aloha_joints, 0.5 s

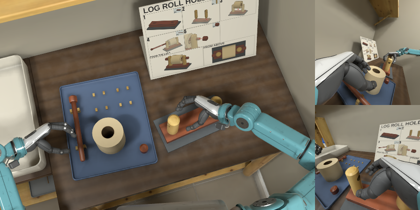R joints 24 61 -41 111 80 -29 33, 442 -181 114, -9 72 -69, 99 12 0, 61, tips 16 9 125, 21 84 126, 4 86 126. L joints 28 27 -1 74 99 -90 -19, 458 204 148, -42 -77 -48, -80 56 -19, 37, tips 15 -21 124, 21 -73 126, 4 -73 125. Torso joints 350. Base. Camera 78 26 1370, 33 -10 -94, -28 -96 0
[0.497, 0.464, -0.016, 1.296, 1.736, -1.569, -0.323, 0.38, 0.015, -0.021, 0.124, 0.021, -0.073, 0.126, 0.004, -0.073, 0.125, 0.423, 1.068, -0.717, 1.946, 1.391, -0.508, 0.583, 0.63, 0.016, 0.009, 0.125, 0.021, 0.084, 0.126, 0.004, 0.086, 0.126, 0.350, 0.000, 0.000, 0.000]

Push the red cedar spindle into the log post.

[0.820, 0.423, -0.293, 1.081, 1.488, -1.669, -0.669, 0.30, 0.015, -0.024, 0.124, 0.021, -0.069, 0.125, 0.004, -0.070, 0.125, 0.423, 1.070, -0.716, 1.944, 1.401, -0.508, 0.576, 0.65, 0.015, 0.009, 0.125, 0.021, 0.085, 0.126, 0.005, 0.086, 0.125, 0.350, 0.000, 0.000, 0.000]
